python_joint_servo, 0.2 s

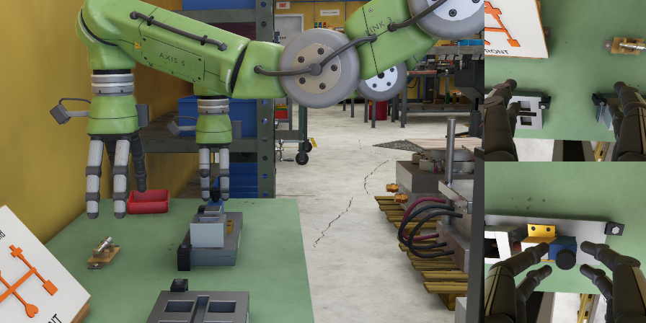R joints 1 -33 62 74 134 129 -141, 408 -203 95, 0 1 -100, 5 -100 -1, 41, tips 18 -29 147, 18 29 147, -18 29 147, -18 -28 147. L joints -16 5 45 60 125 141 -129, 529 69 152, 0 0 -100, 0 -100 0, 126, tips 18 74 147, 18 -74 147, -18 -74 147, -18 74 147. Torso joints 819. Base. Camera 323 885 353, 3 -98 -18, -100 -3 -2
right.servo_j([0.023, -0.583, 1.090, 1.286, 2.342, 2.250, -2.452])
right.gripper.move(0.041)
right.move_thumb(0.018, -0.029, 0.147)
right.move_index(0.018, 0.029, 0.147)
right.move_middle(-0.018, 0.029, 0.147)
right.move_ring(-0.018, -0.028, 0.147)
left.servo_j([-0.279, 0.084, 0.785, 1.043, 2.184, 2.465, -2.249])
left.gripper.move(0.126)
left.move_thumb(0.018, 0.074, 0.147)
left.move_index(0.018, -0.074, 0.147)
left.move_middle(-0.018, -0.074, 0.147)
left.move_ring(-0.018, 0.074, 0.147)
torso.move(0.819)
base.move(0.000, 0.000, 0.000)

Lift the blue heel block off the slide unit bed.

right.servo_j([0.022, -0.547, 1.015, 1.346, 2.324, 2.278, -2.016])
right.gripper.move(0.040)
right.move_thumb(0.018, -0.028, 0.147)
right.move_middle(-0.018, 0.028, 0.146)
right.move_ring(-0.018, -0.028, 0.146)
left.servo_j([-0.279, 0.083, 0.786, 1.044, 2.184, 2.465, -2.249])
